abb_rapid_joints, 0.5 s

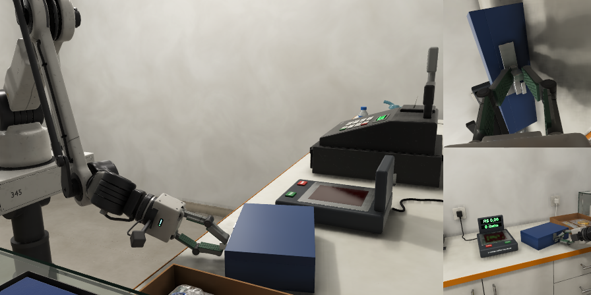R joints 21 56 156 54 43 28, 848 -165 36, 88 25 -40, -38 -11 -92, 17. Torso joints 406. Camera 1213 -832 415, -46 86 -23, 88 47 -3
MoveAbsJ [20.9,56.0,155.7,54.2,42.7,28.0], vmax, fine, tool0;
g_MoveTo 16.9;
Set_torso [406.3];

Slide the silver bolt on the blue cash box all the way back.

MoveAbsJ [22.7,56.9,153.5,54.4,44.5,27.1], vmax, fine, tool0;
g_MoveTo 6.8;
